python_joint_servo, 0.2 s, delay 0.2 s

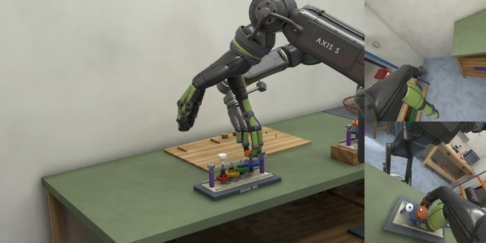R joints 93 45 -106 89 130 -78 -97, 420 -180 948, 0 0 -100, -66 75 0, 29, tips 15 18 125, 24 61 125, 6 61 126, -10 43 56, -22 42 51. L joints 60 112 -27 110 108 -81 9, 313 476 1224, 0 0 -100, -100 0 0, 96, tips 15 12 123, 21 -106 124, 4 -106 125, -13 -107 122, -28 -104 102. Torso joints 447. Base. Camera 6 1472 1517, 34 -90 -26, -94 -34 -6
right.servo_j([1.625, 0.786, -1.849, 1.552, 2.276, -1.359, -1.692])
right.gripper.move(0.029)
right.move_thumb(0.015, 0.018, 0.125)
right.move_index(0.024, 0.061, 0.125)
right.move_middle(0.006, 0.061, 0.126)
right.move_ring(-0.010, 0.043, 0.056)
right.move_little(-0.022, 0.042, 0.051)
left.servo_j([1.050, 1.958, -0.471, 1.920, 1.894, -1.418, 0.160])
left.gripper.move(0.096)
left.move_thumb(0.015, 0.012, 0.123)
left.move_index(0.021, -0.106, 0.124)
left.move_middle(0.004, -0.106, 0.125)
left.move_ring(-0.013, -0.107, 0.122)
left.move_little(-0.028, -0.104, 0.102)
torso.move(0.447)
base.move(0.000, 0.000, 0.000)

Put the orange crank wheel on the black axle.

right.servo_j([1.619, 0.785, -1.849, 1.551, 2.273, -1.355, -1.694])
right.gripper.move(0.014)
right.move_thumb(0.015, 0.037, 0.122)
right.move_index(0.023, 0.054, 0.123)
right.move_middle(0.006, 0.051, 0.122)
